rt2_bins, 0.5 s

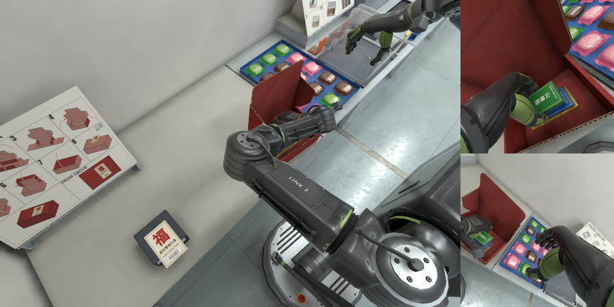R 418 -231 1133, 0 0 -100, 98 17 0, 60, tips 15 9 124, 21 84 125, 4 85 125, -12 85 122, -28 87 109. L 452 -39 862, 0 0 -100, -100 1 0, 50, tips 15 -13 124, 21 -78 125, 4 -78 125, -13 -78 122, -28 -90 109. Base. Camera 181 429 1597, 39 -29 -87, -60 -80 0

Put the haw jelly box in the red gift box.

0 128 128 128 128 128 128 94 128 128 128 128 128 128 128 128 128 128 128 128 128 128 128 128 128 105 128 128 128 162 128 128 128 128 128 128 128 128 128 128 128 128 128 128 128 128 128 128
